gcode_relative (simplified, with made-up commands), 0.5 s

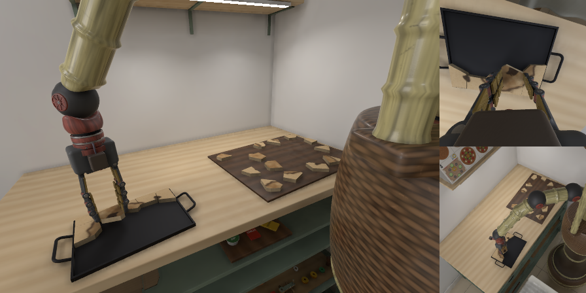R 220 679 56, 0 0 -100, -65 76 -1, 50. Base. Camera -232 392 385, 93 -1 -36, -3 -100 -5

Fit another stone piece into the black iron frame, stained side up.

G91 G1 X0.0 Y-0.3 Z-2.0 A0.0 B0.0 C0.0 S43.9
